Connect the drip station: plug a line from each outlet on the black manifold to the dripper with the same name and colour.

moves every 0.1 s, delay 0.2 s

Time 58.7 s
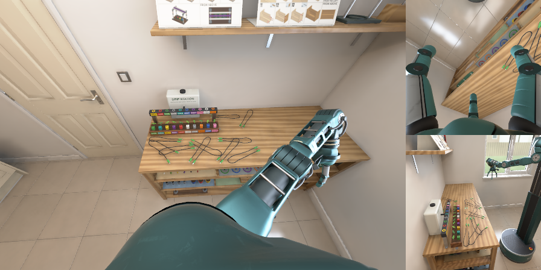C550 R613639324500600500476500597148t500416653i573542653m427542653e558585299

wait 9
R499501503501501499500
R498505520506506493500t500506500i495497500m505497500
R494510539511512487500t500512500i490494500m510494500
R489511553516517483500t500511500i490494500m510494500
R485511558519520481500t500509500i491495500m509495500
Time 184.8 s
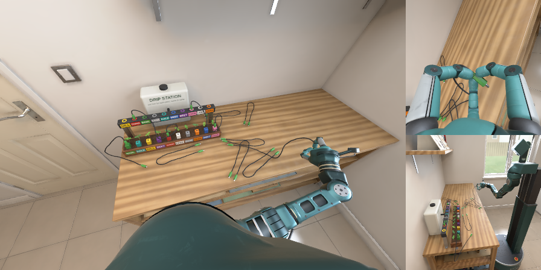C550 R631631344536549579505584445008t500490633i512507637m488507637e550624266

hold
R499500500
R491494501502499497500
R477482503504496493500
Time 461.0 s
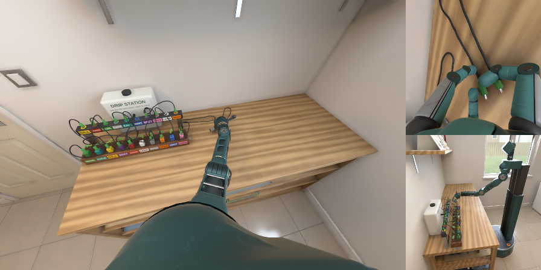C550 R526671418499577564501564423011t500498654i517510612m483510612e510622305

R488501462495494500500
R488501462495494500500t500503498
R487502463495493500500
R486502463495493500500
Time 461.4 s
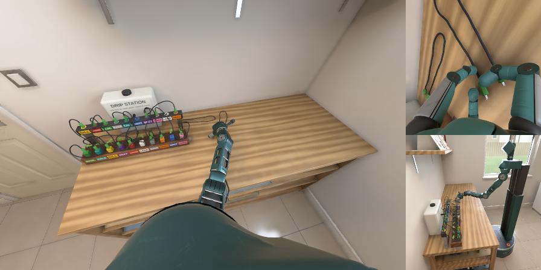C550 R522671404494580560507561421010t500500653i517510612m483510612e508633292

R484502463495493499500
R483502463495492499500
R482502463496492500500
R482502464497492500500
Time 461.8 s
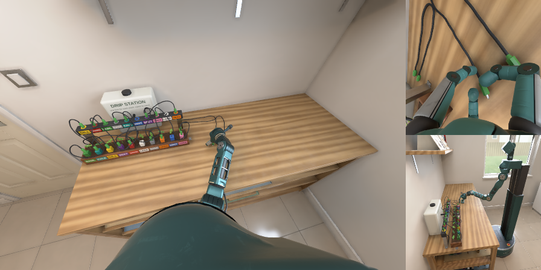C550 R516671388490583555516556418010t500499653i517510612m483510612e505640280

R481502465498491500500
R479502466499491500500t500503499
R477502467499491500500
R474502469499491501500
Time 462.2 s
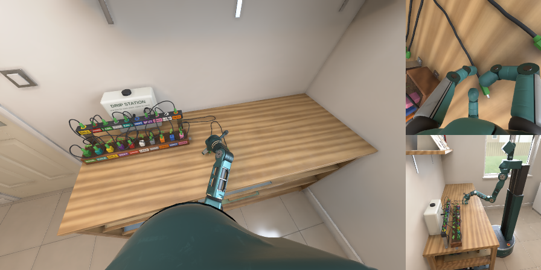C550 R508670373484585551526553419010t500500653i517510612m483510612e502644269

R471502472499492501500
R468502475499492500500
R466502478499491500500
R464503481499490501500
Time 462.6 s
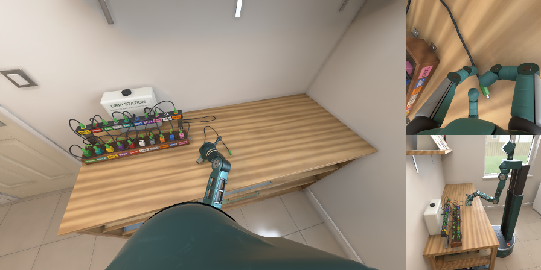C550 R498670361479585549535553423010t500501652i517510612m483510612e498647258

R463503483499489501500
R462502485499489500500
R461502486499489500500t500499500
R461502486499489501500
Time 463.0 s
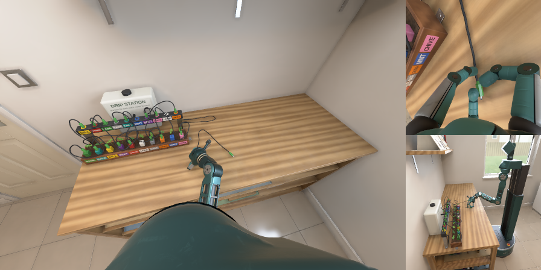C550 R483670353472585545545553428011t500502652i517510612m483510612e496647252

R462502486499489501500
R462502486499489500500
R463502487499489500500t500499501
R469502489499490501500t500498501
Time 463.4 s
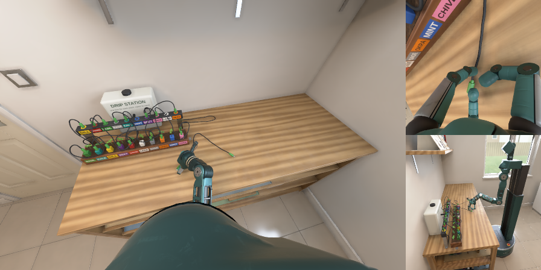C550 R468670347466585540556553436011t500501651i517510612m483510612e495647249

R476501491500492501500
R486497495
R494491498t500498501
R499481500t500499501
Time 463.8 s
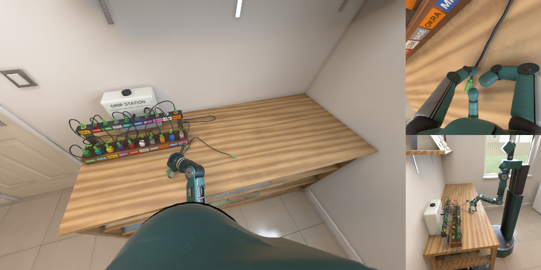C550 R455670343461585535564553444010t500500652i517510612m483510612e494647249

R500473500t500500501
R500466500t500501500
R500464500
R500477500
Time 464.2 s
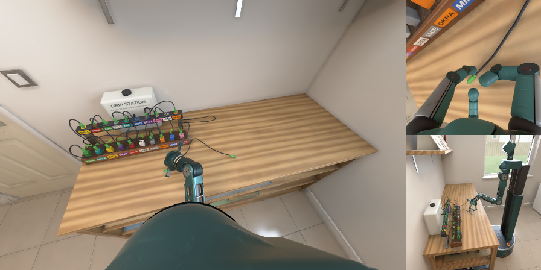C550 R453663342460585535564553444010t500499653i517510612m483510612e494647251

R500491500
hold
hold
Ri500500501m500500501
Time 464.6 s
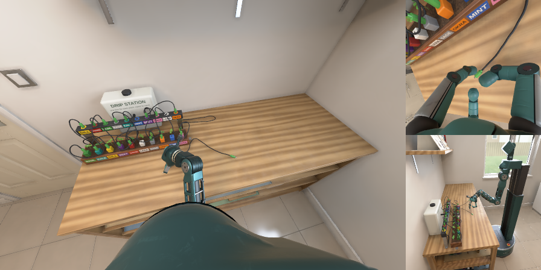C550 R453653342460585534564553444010t500500653i517510612m483510612e494647256

Rt500488504i503502512m497502512
Rt500464508i518510532m482510532
Rt500434504i541524538m459524538
Rt500437498i549528526m451529526
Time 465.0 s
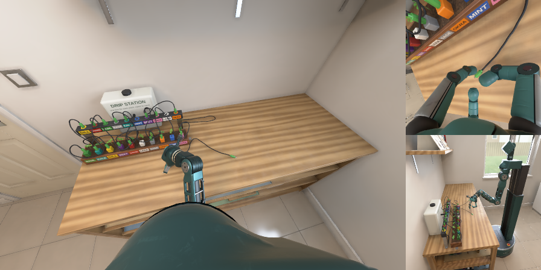C550 R453653342460585534564553444012t500497654i518510615m483510616e494647256

Rt500453491i535520509m465520509
Rt500477493
Rt500490496i508505499m492505499
Rt500495498m495503499
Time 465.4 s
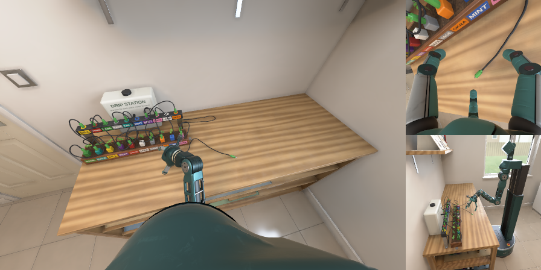C550 R453653342460585534564553444133t500426657i565538654m435538654e494647256

Rt500505500i498499499m502499499
R499501500499499499500t500517500i490494500m509495500
R499502499499498497500t500516500i490494500m510494500
R499503498499497497500i490494500m510494500
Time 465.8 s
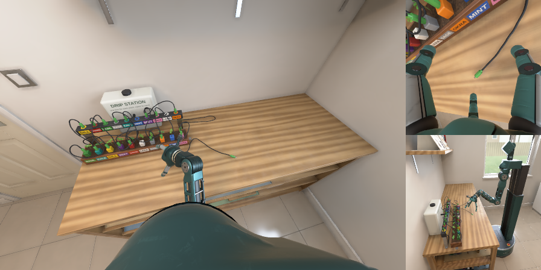C550 R453653342460585534564553444148t500417653i572541653m429541653e494647256

R498503498499497497500t500503500i490494500m509495500
R498503498498497496500t500502500i490494500m509495500
R498503498498497496500t500504500i490494500m509495500
R498503498498497496500t500506500i490494500m510494500
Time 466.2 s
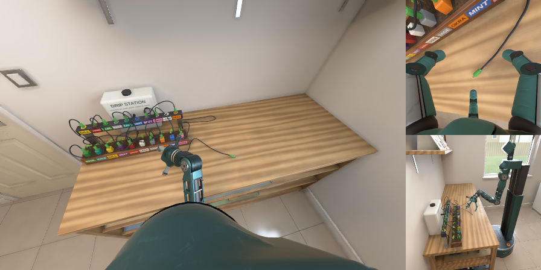C550 R453655341462587532568549446118t500433653i558534653m442534653e494647257

R498503498499496495500t500508500i490494500m510494500
R498503497499496495500t500508500i490494500m510494500
R499502497498496495500t500508500i490494496m510494498
R499502498498496495500t500508500i490494491m510494493
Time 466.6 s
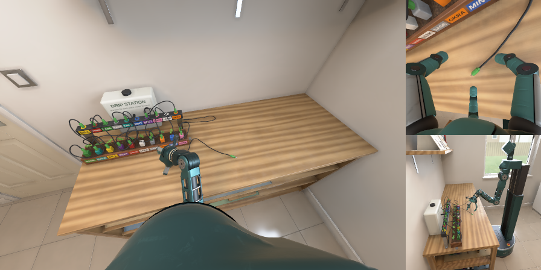C550 R452656340467590528574543448095t500439653i546526653m453527653e493646260

R498503499498497495500t500508500i490494487m510494488
R498503498498497495500t500510498i490494488m511494486
R498503497498496495500t500512492i491495492m510494490
R498503498498495495500t500512488i491495496m509495495
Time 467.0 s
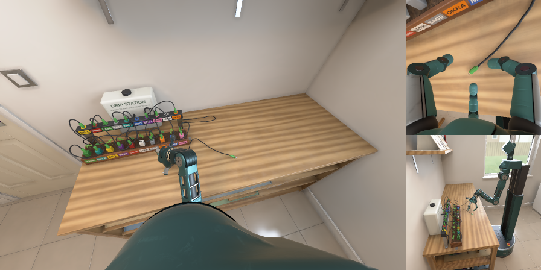C550 R452657339472593524580536452068t500450653i532519644m467519646e492646262

R498503498498495495500t500512487i494497499m508495499
R498503498497496494500t500511491i495497500m505497500
R498503498497496494500t500509495i496498500m504497500
R498503498497496495500t500506499i497498500
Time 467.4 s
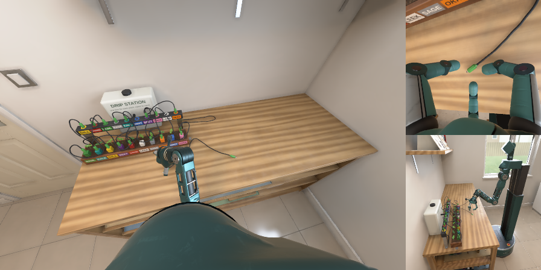C550 R451659338478596520585529456040t500465641i522513636m478513637e491645266

R498503498498496496500t500505500
R499502498498497496500t500504500
R499502498498497496500t500503499i498499499m502499499
R499502499498497496500t500506497i493496496m507496496
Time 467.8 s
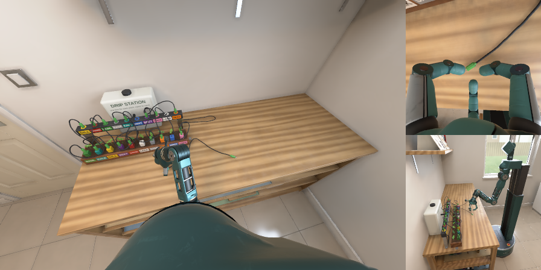C550 R451660337484598515589520460028t500475637i518510637m482510637e489644269

R498502499498497497500t500501499i499499499m501499499
R498502498498498497500t500504498i495497497m505497497
R499502498498498497500t500499502i504502502m496502502
R499502499498498497500t500500502
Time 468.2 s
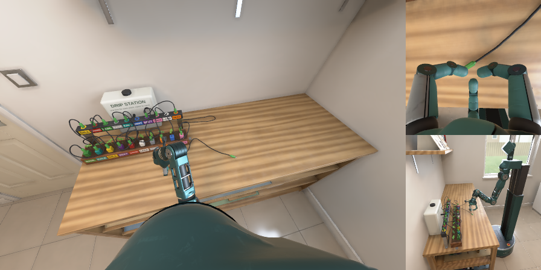C550 R450661336489599511592514464018t500480635i514508634m486508634e488643271

R499502499498498497500
R499502498498497497500
R499502498498497497500
R498502499498498497500
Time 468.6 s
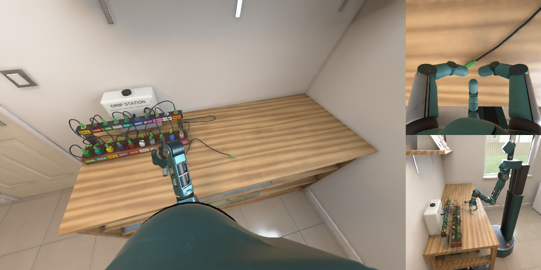C550 R450662336494599508594509466023t500480637i517510636m483510636e486643273

R498502499498498497500
R499502499498499498500
R499502499498499499500
R499502498
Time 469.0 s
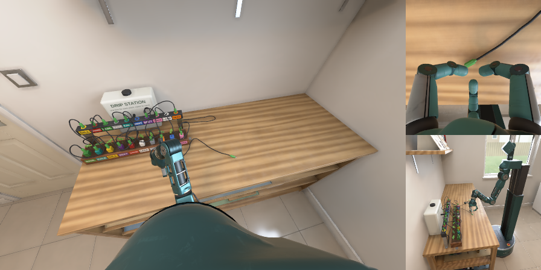C550 R449663335498600505595504469024t500480637i518510636m482510636e485642275

R499502498
R499502498499500499500
R499502498
R499502499499499500500
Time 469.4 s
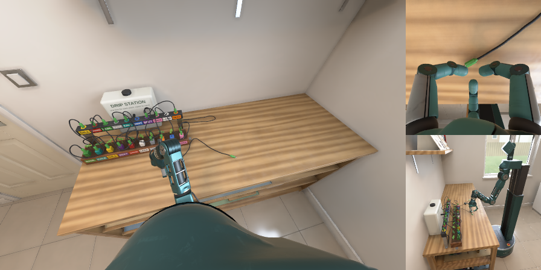C550 R449664334499600503595502470024t500480637i518510636m482510636e485642275

R500502499499499500500
R500502499
R499502498
R499503498499500500500
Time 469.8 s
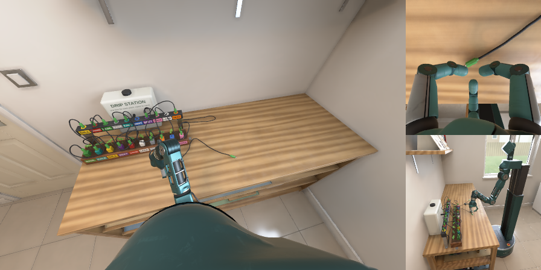C550 R449665333499600501596501471024t500480637i518510636m482510636e485642275

R499503498
R499502499499499499500
R499501499
hold
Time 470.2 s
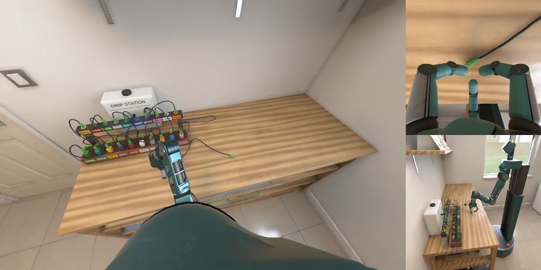C550 R448666333500600500596501471024t500480637i518510636m482510636e485642274

hold
hold
R503509507500499500500
R506518513500497500500
R506520512
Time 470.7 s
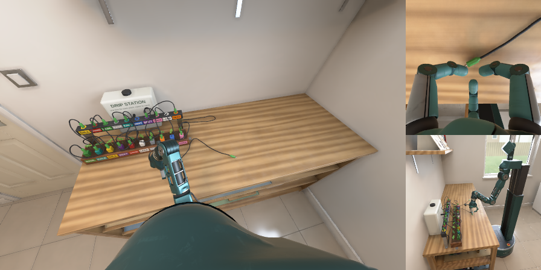C550 R448666332501600500596499472024t500480637i518510636m482510636e484642275

R503515507
R501511503
R500508500
R500506499
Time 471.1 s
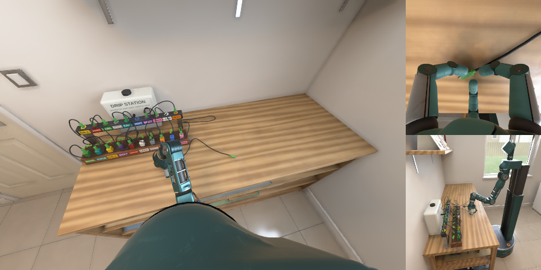C551 R450673337501600500597499475024t500480637i518510636m482510636e485642275

R500505499
Ri501500502
Ri501501503
Rt500504500i500500503m502499500
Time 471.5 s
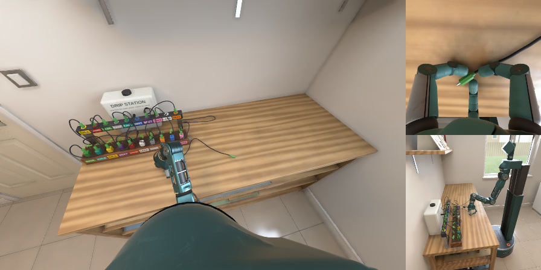C550 R450675337500600501597500474023t500480637i517510634m482510636e485642275

Rt500505500i498499503m504498501
Rt500505499i500500502m504498500
Rt500499500i502501502m504498500
Rm505497500
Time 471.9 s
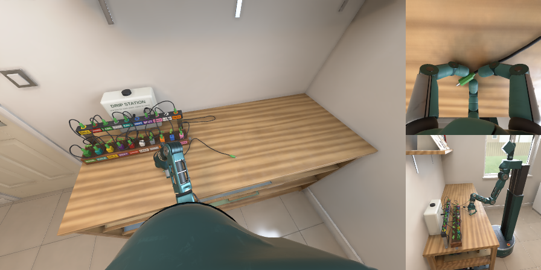C550 R450675337501600501597500474020t500483637i516509635m484509636e485642275

Rt500504497i496497499m506497496
Rt500510494i489494495m511494491
Rt500514491i484491490m515491486
R499502498
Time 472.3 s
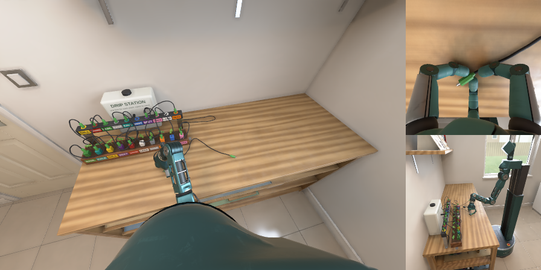C550 R450675337501600501597500474017t500483637i517510634m488507637e486642275

R499498499t500512492
R500493499i491495495
R500488500t500509495i495497498m511494493
R500484500
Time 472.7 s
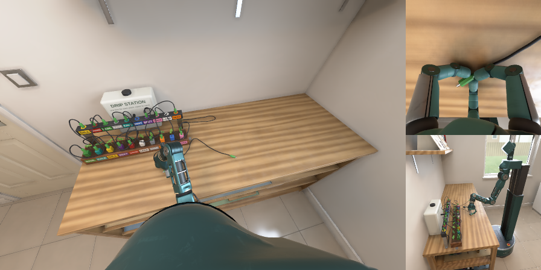C550 R450675337501600500597499474009t500485635i509505631m489507635e486642274

R500480500
R500479500t500510494
R500487500
R500495500
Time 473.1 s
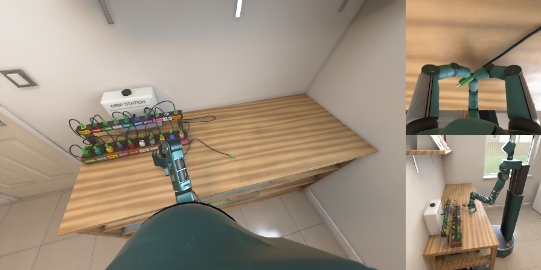C550 R450669337500600500597500474009t500485636i509505632m488507635e485641277

hold
hold
R482496495507492501500
R465492490515484502500
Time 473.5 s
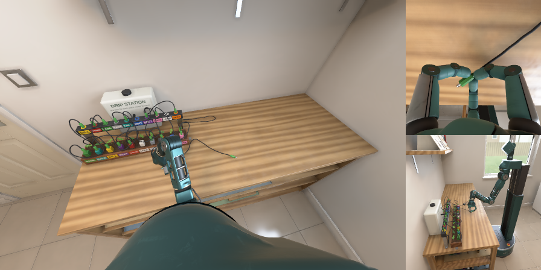C550 R450665337500600500597500474009t500485636i509505633m488507635e484641278

R456490486520479503500
R455490485522478503500t500511494i493496495m513492491
R456489487524477503500t500513493i492495494m515491489
R457487490525477503500t500514491i490494492m516491487
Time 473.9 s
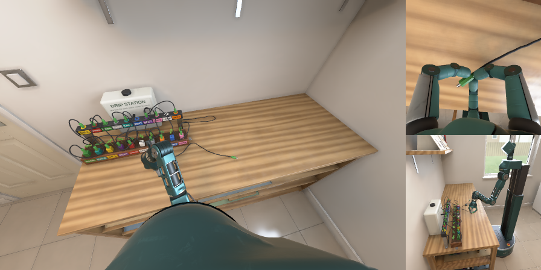C550 R438662334496598518600505494009t500485636i509505633m488507635e482642273

R459483496525479503500m517490487
R462480504526482503500
R471475516528486503500
R482473526528490502500
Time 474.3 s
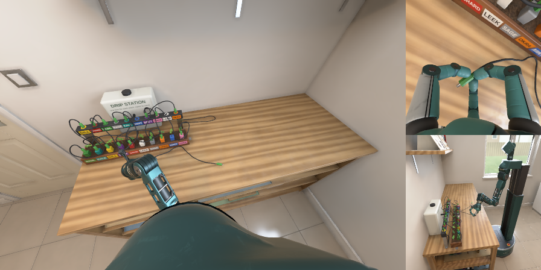C550 R419656331482586548596504528009t500486636i509505633m488507636e480644265

R493472533528494500500
R501473537528497499500t500511494i494496495m513493491
R504476538527498497500
R504478539525499495500t500512493m513492490
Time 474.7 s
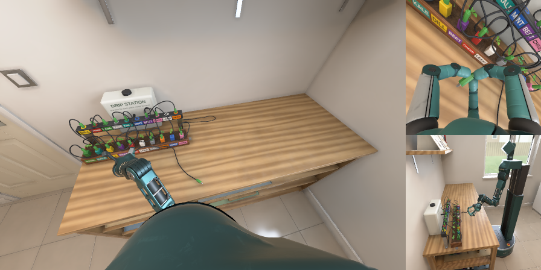C550 R410645341471560575590491542008t500486636i509505633m489507636e479644264

R501482541522500494500t500511493m513493491
R497488543519500492500
R494500541514500490500t500513492i492495494m514492489
R492510536509500490500t500514491i491495492m516491487
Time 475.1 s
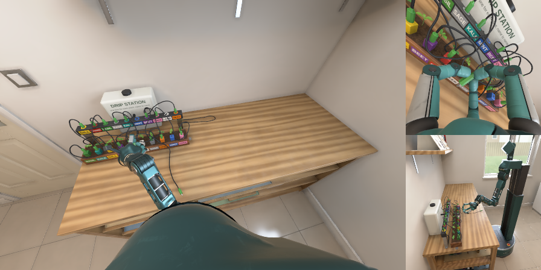C550 R411634359473531591588471537009t500485637i509505633m488507636e478643267

R493514527504499492500t500515490i489494491m517490486
R495512519501499494500
R498507510500500497500t500513491i491495492m516491487
Rt500511493i494496495m513492491
